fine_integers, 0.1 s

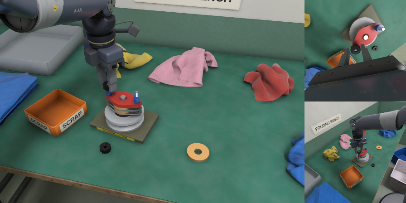R 576 -38 128, 0 -1 -100, -54 -84 1, 36. Camera 37 -313 559, 74 21 -64, 26 -96 0
57573,-3830,12846,30096,-8750,-40,3582

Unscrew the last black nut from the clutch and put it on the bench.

57617,-3801,12885,26841,-16165,8,3582
